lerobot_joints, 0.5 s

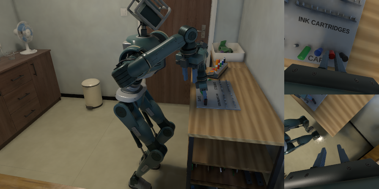R joints 121 75 -89 110 -66 107 -24, 369 -335 1112, 8 15 -99, 91 -42 1, 36. L joints 81 19 -95 106 -114 86 98, 423 21 841, 22 3 -97, 15 -99 0, 18. Torso joints 353. Base. Camera 488 -1220 1486, -33 83 -45, 93 35 -5
{"right_j1.pos": 121.1, "right_j2.pos": 75.0, "right_j3.pos": -89.1, "right_j4.pos": 110.0, "right_j5.pos": -66.3, "right_j6.pos": 106.7, "right_j7.pos": -24.2, "right_grip.pos": 33, "left_j1.pos": 80.5, "left_j2.pos": 19.1, "left_j3.pos": -95.4, "left_j4.pos": 105.7, "left_j5.pos": -113.8, "left_j6.pos": 85.9, "left_j7.pos": 97.5, "left_grip.pos": 17, "t1.pos": 353.1, "forward.pos": 0.0, "left.pos": 0.0, "turn_left.pos": 0.0}

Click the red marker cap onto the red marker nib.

{"right_j1.pos": 121.1, "right_j2.pos": 75.0, "right_j3.pos": -89.1, "right_j4.pos": 110.0, "right_j5.pos": -66.2, "right_j6.pos": 106.7, "right_j7.pos": -24.2, "right_grip.pos": 33, "left_j1.pos": 88.8, "left_j2.pos": 19.8, "left_j3.pos": -87.2, "left_j4.pos": 108.2, "left_j5.pos": -103.3, "left_j6.pos": 94.1, "left_j7.pos": 96.4, "left_grip.pos": 0, "t1.pos": 353.0, "forward.pos": 0.0, "left.pos": 0.0, "turn_left.pos": 0.0}
